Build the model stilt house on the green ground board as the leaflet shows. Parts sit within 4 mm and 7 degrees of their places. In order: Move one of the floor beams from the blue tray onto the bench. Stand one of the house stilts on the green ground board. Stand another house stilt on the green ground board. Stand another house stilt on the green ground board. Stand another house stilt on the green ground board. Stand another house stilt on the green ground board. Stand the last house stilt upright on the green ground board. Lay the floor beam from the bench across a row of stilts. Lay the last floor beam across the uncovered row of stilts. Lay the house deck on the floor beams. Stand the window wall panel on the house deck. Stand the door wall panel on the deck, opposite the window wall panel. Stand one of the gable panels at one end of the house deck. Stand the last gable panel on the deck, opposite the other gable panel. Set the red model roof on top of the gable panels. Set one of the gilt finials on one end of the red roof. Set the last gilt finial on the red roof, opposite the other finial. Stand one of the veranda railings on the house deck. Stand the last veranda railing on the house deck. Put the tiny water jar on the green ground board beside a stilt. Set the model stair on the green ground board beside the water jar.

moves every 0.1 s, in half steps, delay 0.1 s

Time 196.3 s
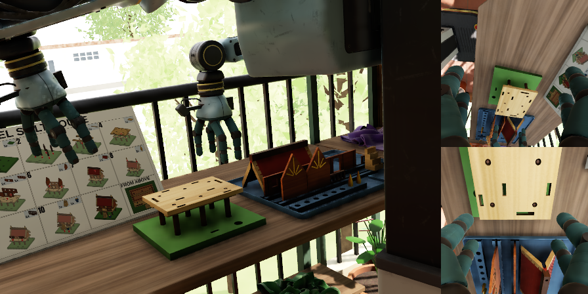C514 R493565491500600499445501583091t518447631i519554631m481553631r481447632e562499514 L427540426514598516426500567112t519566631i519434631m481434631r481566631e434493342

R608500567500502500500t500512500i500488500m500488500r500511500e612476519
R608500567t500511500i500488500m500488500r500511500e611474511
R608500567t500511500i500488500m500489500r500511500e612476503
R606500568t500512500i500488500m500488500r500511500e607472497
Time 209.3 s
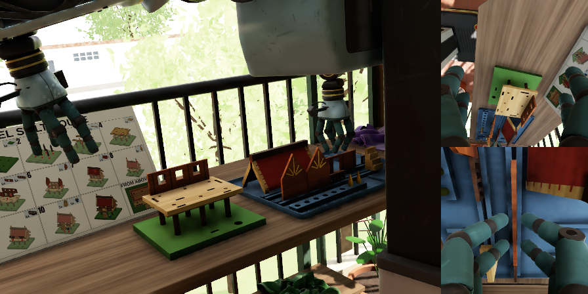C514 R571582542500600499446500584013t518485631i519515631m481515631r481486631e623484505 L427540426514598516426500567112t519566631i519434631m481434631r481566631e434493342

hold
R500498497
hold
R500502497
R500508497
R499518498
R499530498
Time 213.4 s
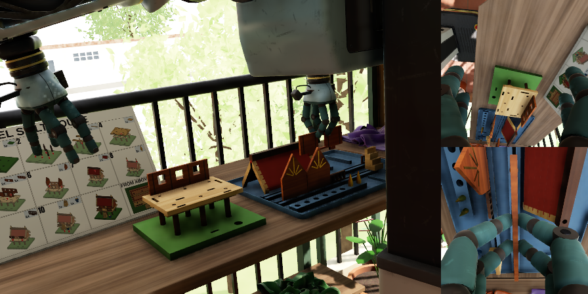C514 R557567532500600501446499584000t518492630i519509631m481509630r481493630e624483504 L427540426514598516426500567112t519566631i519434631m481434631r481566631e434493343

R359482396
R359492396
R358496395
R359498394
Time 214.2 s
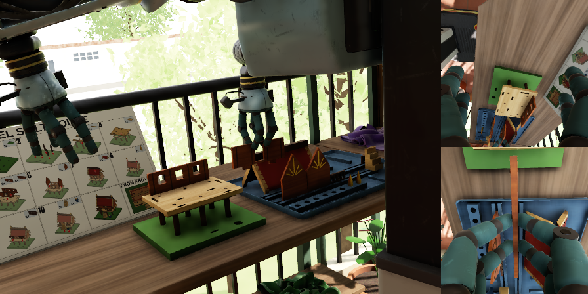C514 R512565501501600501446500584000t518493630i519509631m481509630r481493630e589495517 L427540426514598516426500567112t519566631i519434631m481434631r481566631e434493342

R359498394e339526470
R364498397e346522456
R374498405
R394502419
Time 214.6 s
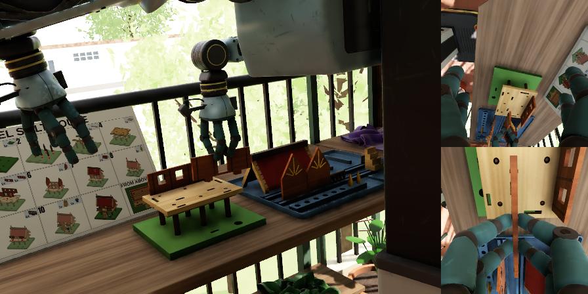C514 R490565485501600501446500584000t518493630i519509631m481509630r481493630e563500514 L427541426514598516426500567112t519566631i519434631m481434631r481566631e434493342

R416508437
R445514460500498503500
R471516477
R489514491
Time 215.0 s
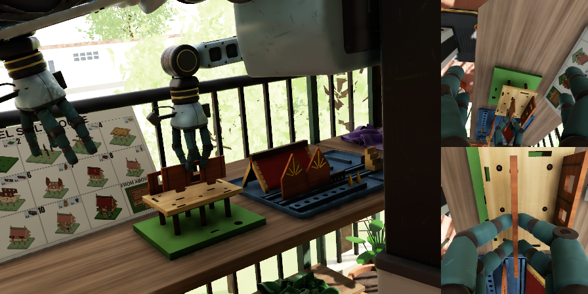C514 R477566475501600501446500584000t518493630i519509631m481509630r481493630e547502506 L427541426514598516426500567112t519566631i519434631m481434631r481566631e434493342

hold
hold
hold
hold
hold
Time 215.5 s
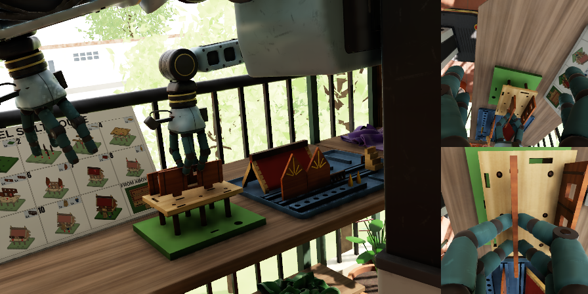C514 R476568474500600501445499584000t518493630i519509631m481509630r481493630e545503504 L427541426514598516426500567112t519566631i519434631m481434631r481566631e434493342

hold
R504498502
hold
R504498502
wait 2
R504500502500502497500
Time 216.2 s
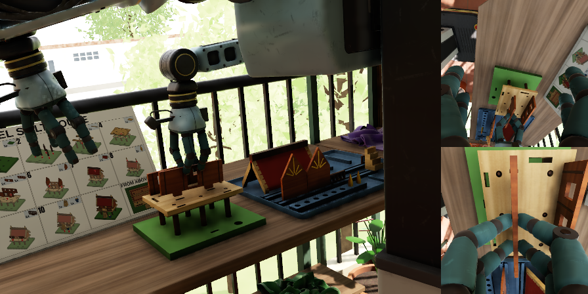C514 R476568474500600501445499584000t518493630i519509631m481509630r481493630e546503505 L427541426514598516426500567112t519566631i519434631m481434631r481566631e434493342

R506500501502502496500
R504502499501502494500
R504506499
R503510500
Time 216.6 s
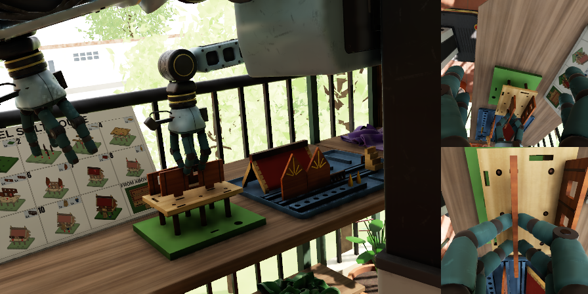C514 R476568474502600501446500584000t518493630i519509631m481509630r481493630e545503504 L427541426514598516426500567112t519566631i519434631m481434631r481566631e434493342

R503512500
R503510500
R504512499
R503498500t500512494i500478487r500520489
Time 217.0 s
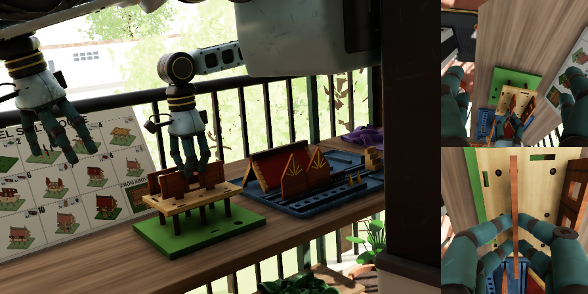C514 R476569474503600501446501584000t518493630i519509631m481509630r481493630e544503504 L427540426514598516426500567112t519566631i519434631m481434631r481566631e434493342

hold
hold
hold
hold
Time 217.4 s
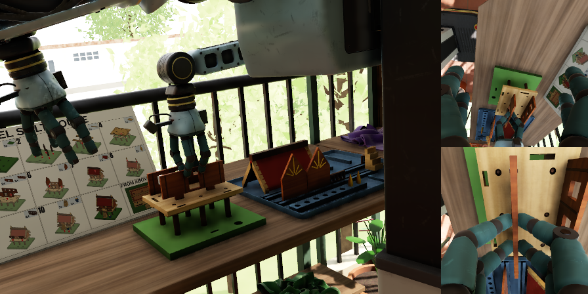C514 R476569475503600501446501584000t518492630i519509630m481509630r481493630e544504504 L427541426514598516426500567112t519566631i519434631m481434631r481566631e434493342

hold
R504496499
R503494500
R503490500
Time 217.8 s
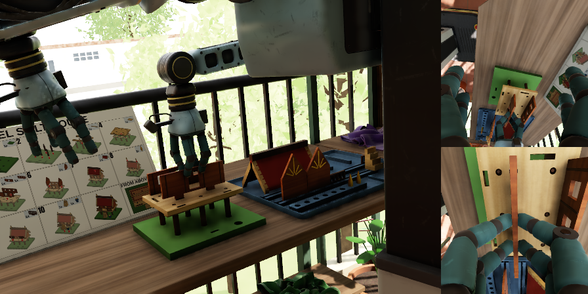C514 R476569474503600501446501584000t518492630i519509630m481509630r481493630e544504504 L427540426514598516426500567112t519566631i519434631m481434631r481566631e434493342

R503488500
hold
hold
hold
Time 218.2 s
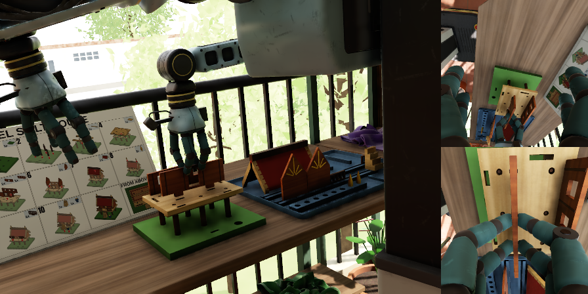C514 R476567474503600501446501584000t518492630i519509630m481509630r481493630e545503504 L427541426514598516426500567112t519566631i519434631m481434631r481566631e434493342

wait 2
R502500499503500497500
R502502499506502498500
R502504499
R502506499
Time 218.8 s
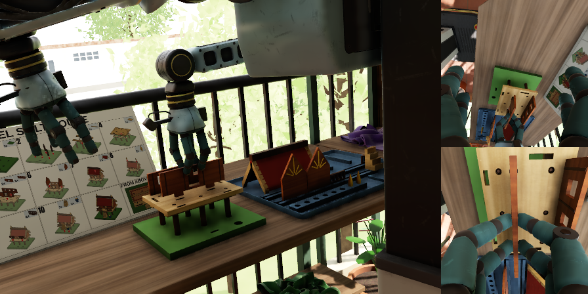C514 R476568474504600503447500585000t518492630i519509630m481509630r481493630e544503504 L427541426514598516426500567112t519566631i519434631m481434631r481566631e434493342

R503510500
R503512500
R503512500
R503512500
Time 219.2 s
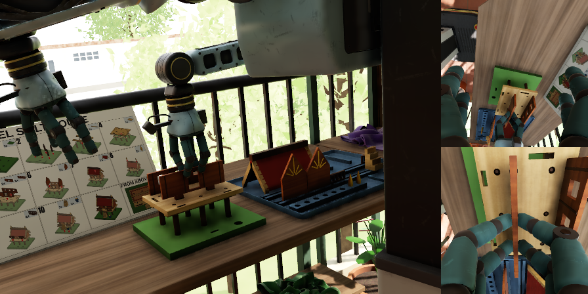C514 R476569474504600504447499585000t518492630i519509630m481509630r481493630e543503503 L427541426514598516426500567112t519566631i519434631m481434631r481566631e434493342

R503498500
R503498500
hold
hold
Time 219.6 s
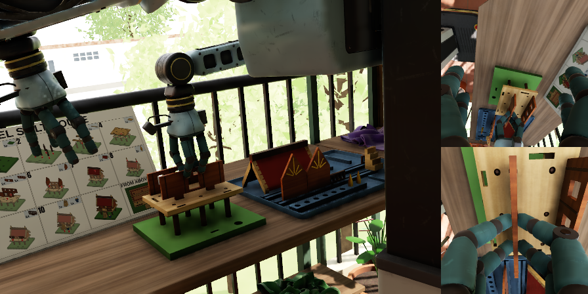C514 R476569474504600504447499585000t518492630i519508630m481509630r481493630e543504503 L427541426514598516426500567112t519566631i519434631m481434631r481566631e434493342

hold
hold
R504496499
R503492500
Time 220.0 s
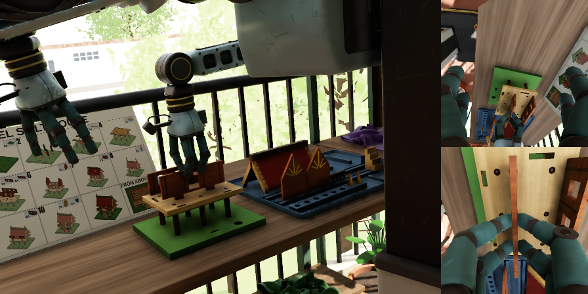C514 R476569474504600504447499585000t518492630i519508630m481509630r481493630e543504503 L427540426514598516426500567112t519566631i519434631m481434631r481566631e434493342

R503488500
R503488500
R503490500
hold
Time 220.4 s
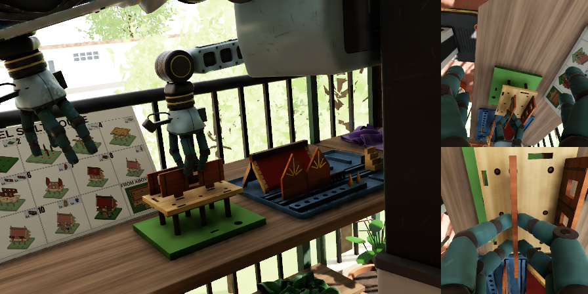C514 R476568474504600504447499585000t518492630i519508630m481509630r481493630e543503503 L427541426514598516426500567112t519566631i519434631m481434631r481566631e434493342

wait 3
R504500499
R504504499499498498500
R504508499
R503512497
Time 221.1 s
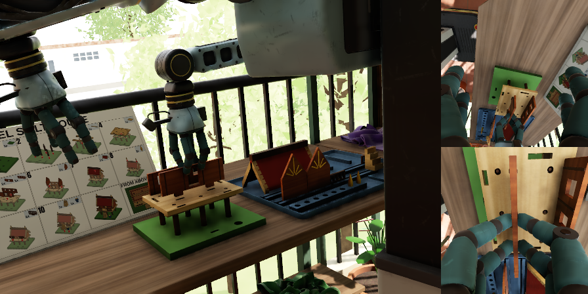C514 R476567474504600503447499585000t518492630i519508630m481509630r481493630e543503503 L427541426514598516426500567112t519566631i519434631m481434631r481566631e434493342

R502512499
R503512500
R503512500
R503498500
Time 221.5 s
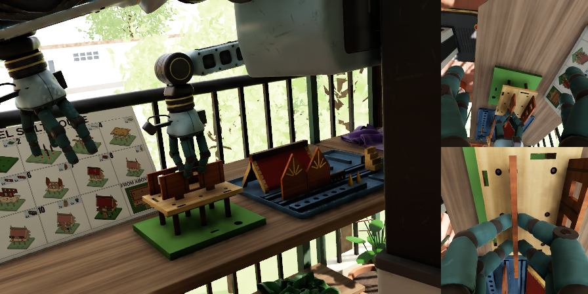C514 R476569474505600503446500584000t518492630i519508630m481509630r481493630e543504503 L427540426514598516426500567112t519566631i519434631m481434631r481566631e434493342

R503498500
hold
hold
hold
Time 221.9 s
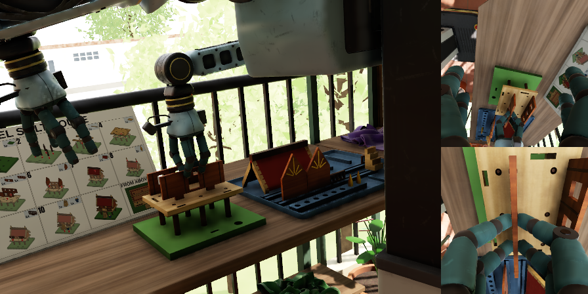C514 R476569474505600503446500584000t518492630i519508630m481509630r481493630e543504502 L427541426514598516426500567112t519566631i519434631m481434631r481566631e434493342

hold
hold
R504496502
R504492502
R504492502500502500500
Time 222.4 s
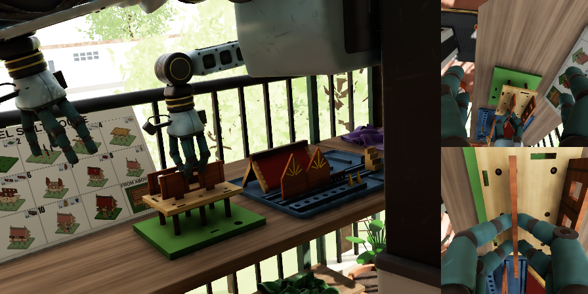C514 R476569474505600503446500584000t518492630i519508630m481509630r481493630e543504503 L427541426514598516426500567112t519566631i519434631m481434631r481566631e434493342

R504496502
R504502502
R504508502m500477487
R504512499
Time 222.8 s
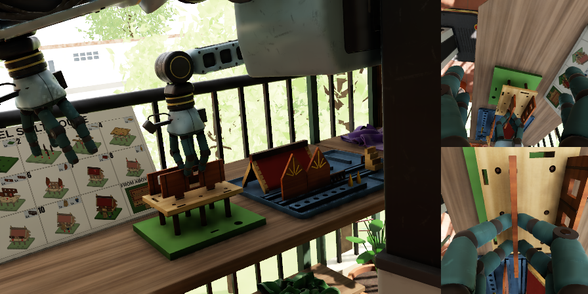C514 R476568475505600503447500585000t518492630i519508630m481509630r481493630e543504503 L427540426514598516426500567112t519566631i519434631m481434631r481566631e434493342

R504512499
R504512499
R503512500
hold
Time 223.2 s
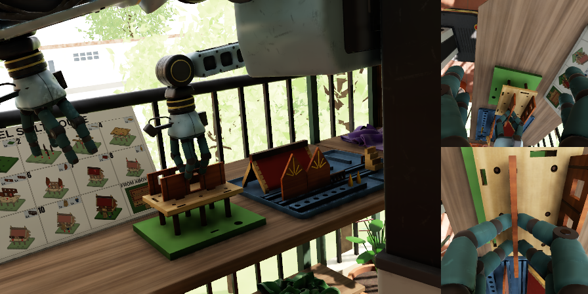C514 R476570475505600503447500585000t518492630i519508630m481509630r481493630e544504503 L427541426514598516426500567112t519566631i519434631m481434631r481566631e434493342

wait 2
Rt500509496i500483491m500483491r500516492
R503502500t500503499i500494498m500494498r500506498
Rt500499500i500501500m500501500r500499500
Rt500497500i500503500m500503500r500497500
Rt500496500i500504500m500504500r500496500
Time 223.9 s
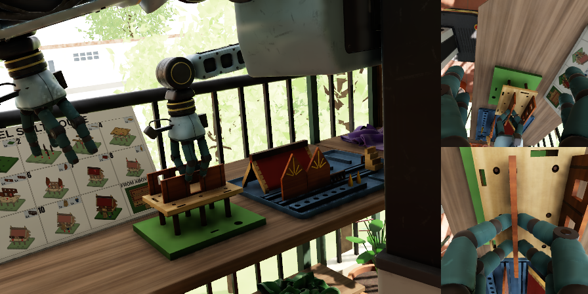C514 R476571475505600503447500585002t518491630i519509631m481510631r481492631e544505502 L427540426514598516426500567112t519566631i519434631m481434631r481566631e434493342

hold
Rm500501500r500496500
Rt500498500m500501500
R504496499i500501500r500497500
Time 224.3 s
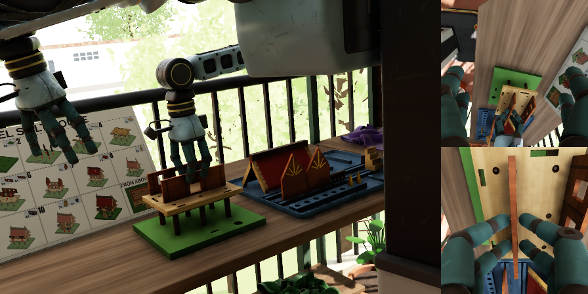C514 R476572475505600503447500585010t518487630i519513631m481514631r481488631e544505502 L427541426514598516426500567112t519566631i519434631m481434631r481566631e434493342

R504486499i500502500
R504472499m500501500
R511456504t500499500
R525446511
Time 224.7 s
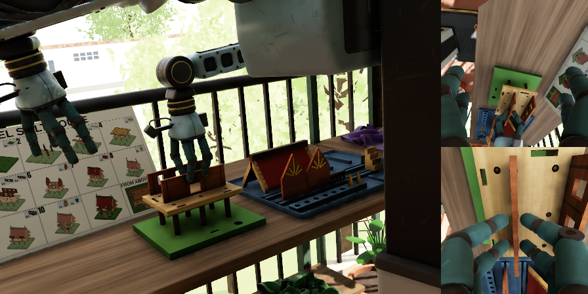C514 R477570474505600503447500585013t518486630i519515631m481514631r481485631e544505503 L427541426514598516426500567112t519566631i519434631m481434631r481566631e434493342

R550454523
R579470536500500503500
R610486551e607486557
R635494562498498504500e637482558
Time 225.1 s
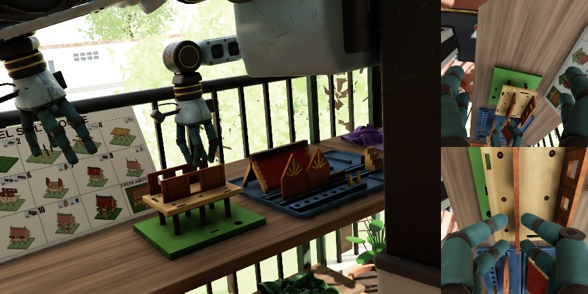C514 R482563477504600503447500585014t518485630i519515631m481515631r481485631e550502507 L427541426514598516426500567112t519566631i519434631m481434631r481566631e434493342

R651498569
R660500573497498503500
R662502573
R660506573496498501500
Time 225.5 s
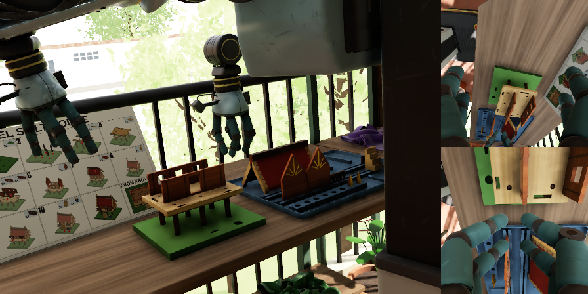C514 R504563488502600502446499584014t518485630i519515631m481515631r481485631e573499516 L427540426514598516426500567112t519566631i519434631m481434631r481566631e434493342

R648518564
R628530557498500501500
R598532543
R567526530500500500500
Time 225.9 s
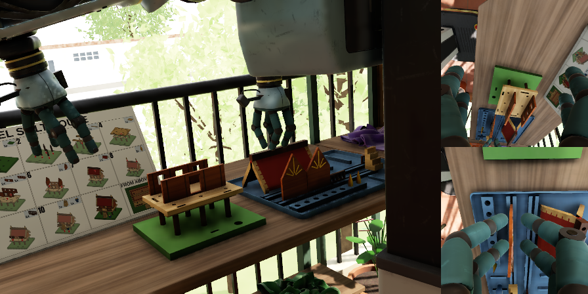C514 R527565498500600501446500584014t518485630i519515631m481515631r481485631e599494515 L427540426514598516426500567112t519566631i519434631m481434631r481566631e434493342

R540516516
hold
hold
hold
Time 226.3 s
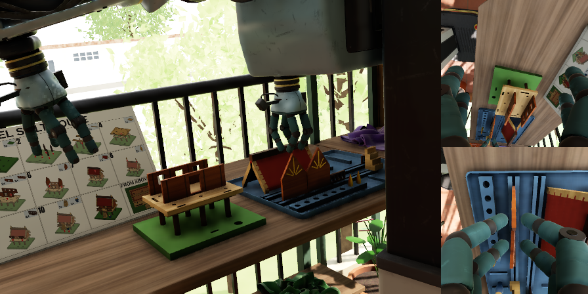C514 R535568502500600500446500584014t518485630i519515631m481515631r481485631e608492512 L427540426514598516426500567112t519566631i519434631m481434631r481566631e434493342

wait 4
R500500497
hold
hold
hold
R499506498
R499516498
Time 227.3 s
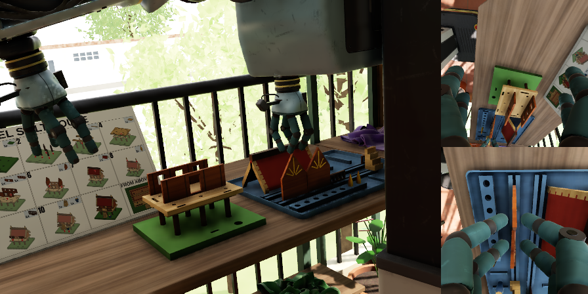C514 R535568502500600501446500584014t518485630i519515631m481515631r481485631e608492512 L427540426514598516426500567112t519566631i519434631m481434631r481566631e434493342

R499534498
R499548498500500503500
R500558497
R502560499e486516502
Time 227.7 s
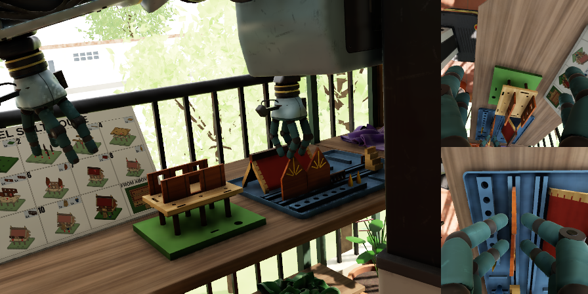C514 R535573502500600500446500584014t518485630i519515631m481515631r481485631e606494513 L427540426514598516426500567112t519566631i519434631m481434631r481566631e434493342

R502552499
R502538499
R502522499
hold
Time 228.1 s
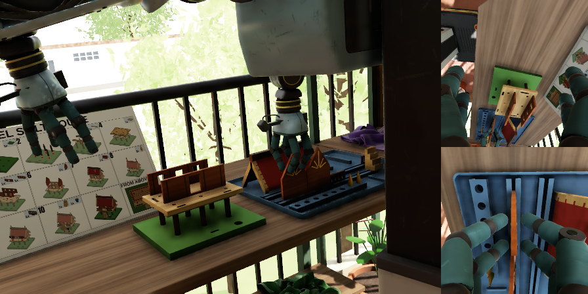C514 R534581502499600500446499584014t518485630i519515631m481515631r481485631e604496513 L427540426514598516426500567112t519566631i519434631m481434631r481566631e434493342

hold
Rt500503500i500496500m500496500r500505500
hold
Rt500503500i500496500
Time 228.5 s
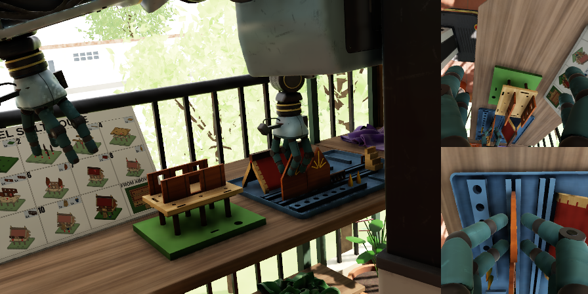C514 R534583502499600500446499584013t518486630i519515631m481514631r481486631e604497513 L427540426514598516426500567112t519566631i519434631m481434631r481566631e434493342

Rt500503500i500496500m500496500r500505500
Rt500503500i500496500m500496500r500505500
Rt500503501i500496500m500496500r500502500
Rt500503501i500501500m500501500r500499500
Rt500502499i500495498m500494498r500507497
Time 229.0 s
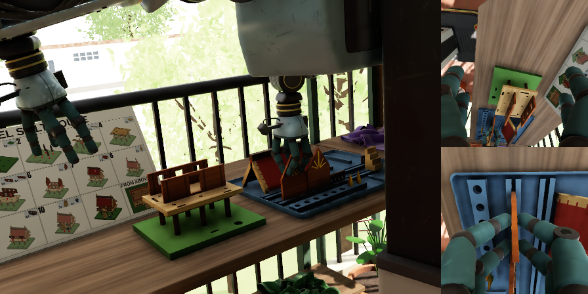C514 R534583502499600500446499584004t518490631i519510631m481510631r481491632e604497513 L427540426514598516426500567112t519566631i519434631m481434631r481566631e434493342

Rt500508495i500486493m500485493r500517492
Rt500513492i500477487m500477487r500524486
Ri500477487m500477487r500524486
Ri500478488
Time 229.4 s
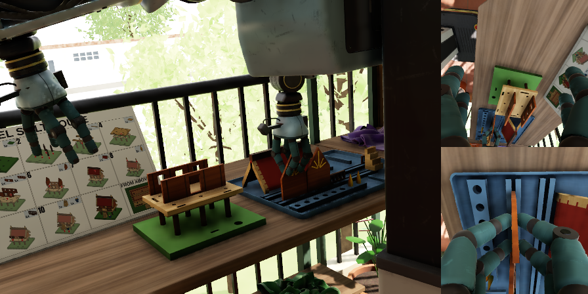C514 R534583502499600500446499584001t518492630i519509630m481509631r481492631e604497513 L427540426514598516426500567112t519566631i519434631m481434631r481566631e434493342

Rr500523487
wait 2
R502486499
R499468498500498500500
R486434493500492500500
R471406487500482500500
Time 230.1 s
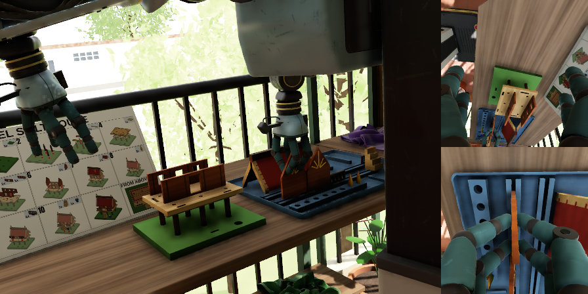C514 R534581502499600500446499584000t518492630i519508630m481509631r481492631e605496513 L427540426514598516426500567112t519566631i519434631m481434631r481566631e434493342

R441382476500466500500
R412370464500450500500
R381362451499434498500e378484532
R359362443502420499500e343482527
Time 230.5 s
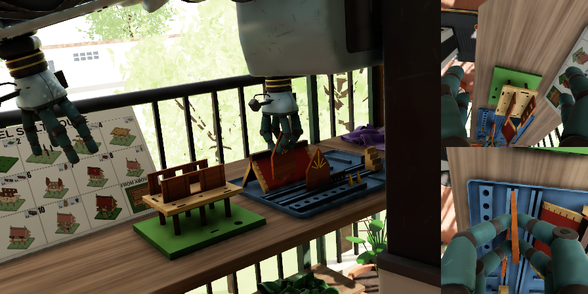C514 R527565499499600500434499575000t518492630i519508630m481509631r481492631e600493515 L427540426514598516426500567112t519566631i519434631m481434631r481566631e434493342

R345376436502412499500e324474517
R340398433500408500500
R339430431500408500500
R339458431498408501500
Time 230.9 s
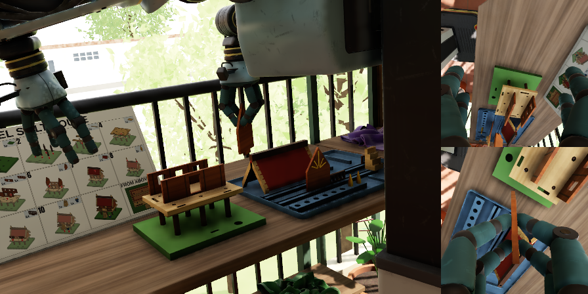C514 R504546491500600500408500539000t518492630i519508630m481509631r481492631e575490518 L427541426514598516426500567112t519566631i519434631m481434631r481566631e434493342

R337480430498408501500
R339494431500410503500
R344508435500412503500
R355520441500418503500
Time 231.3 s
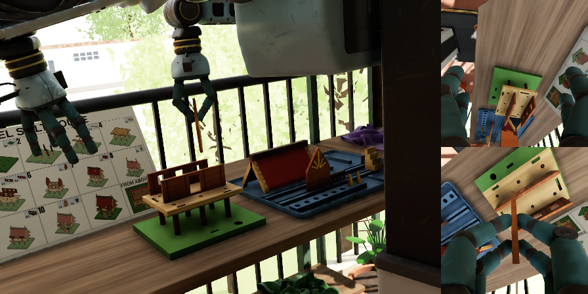C514 R478541480501600499400501491000t518492630i519508630m481509631r481492631e548489511 L427541426514598516426500567112t519566631i519434631m481434631r481566631e434493342

R379544452501432504500
R408568462501446504500e421516415
R441588476501464504500e452526436
R467592488
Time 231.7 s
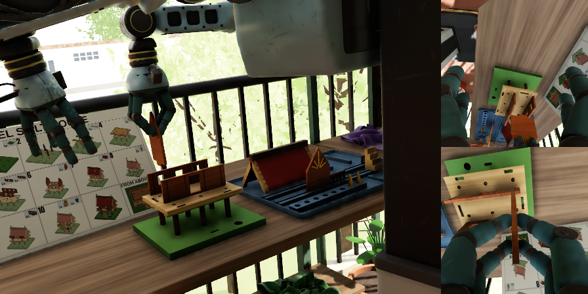C514 R457546472501600499412501453000t518492630i519508630m481509631r481492631e530489496 L426541426514598516426500567112t519566631i519434631m481434631r481566631e434493342

R487580497
R498560501
R503536500
R503518500
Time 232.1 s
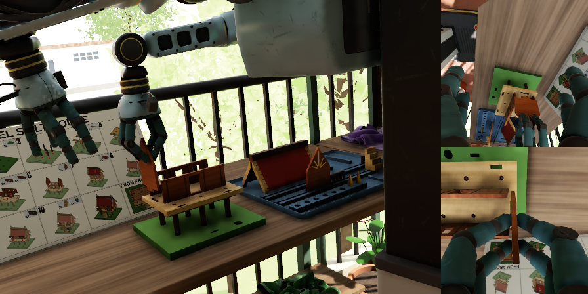C514 R453559470501600499416500445000t518492630i519508630m481509631r481492631e526494490 L427541426514598516426500567112t519566631i519434631m481434631r481566631e434493342

hold
R503502500
hold
hold
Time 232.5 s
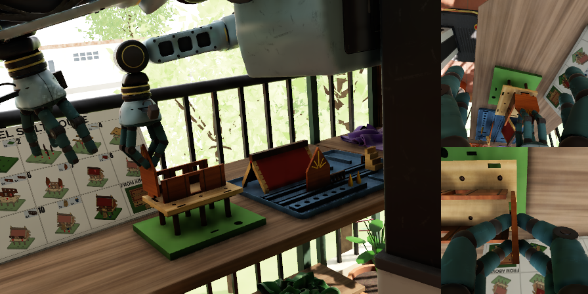C514 R452561470500600499416500446000t518492630i519508630m481509631r481492631e526495490 L427541426514598516426500567112t519566631i519434631m481434631r481566631e434493342

Ri500479489m500477487
hold
hold
R506498501
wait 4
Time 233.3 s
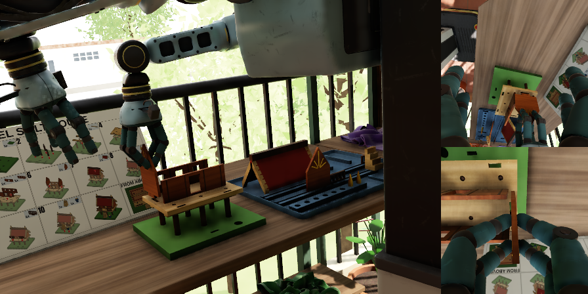C514 R453561470500600499416500446000t518492630i519508630m481509631r481492631e527495490 L427541426514598516426500567112t519566631i519434631m481434631r481566631e434493342

R506498501
R510500502500502503500
R514500507500506503500
R512504505
R509508505
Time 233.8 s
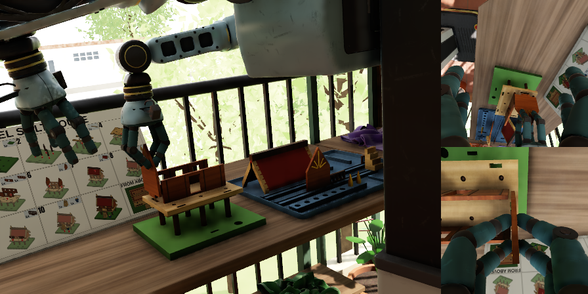C514 R453561471499600499416499446000t518492630i519508630m481509631r481492631e527495491 L427541426514598516426500567112t519566631i519434631m481434631r481566631e434493342

R507510502
R504512499
R503512500
R503514500
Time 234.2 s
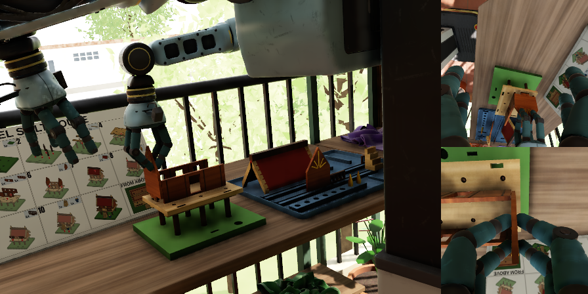C514 R454563471499600499415499448000t518492630i519508630m481509631r481492631e528496492 L427541426514598516426500567112t519566631i519434631m481434631r481566631e434493342

R503514500
R503512500
R504510499
hold
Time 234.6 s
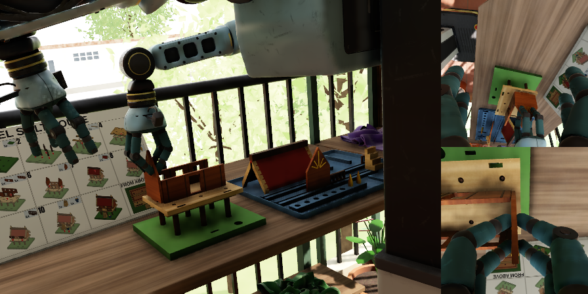C514 R454565471499600499415499448000t518492630i519508630m481509631r481492631e528497491 L427541426514598516426500567112t519566631i519434631m481434631r481566631e434493342

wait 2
Rt500510495i500482491m500480489r500520490
Rt500504498i500492497m500491496r500509496
Rt500499500i500501500m500501500r500499500
Rt500497500i500503500m500503500r500497500
Rt500497500i500504500m500504500r500497500
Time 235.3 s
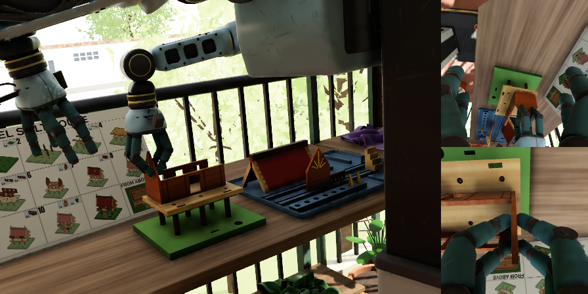C514 R454565471499600499415498448002t518490630i519509630m481509631r481491631e528497491 L427541426514598516426500567112t519566631i519434631m481434631r481566631e434493342

hold
R503498500t500499500r500497500
Rt500499501i500502500m500502500r500496500
Rt500498501i500502500
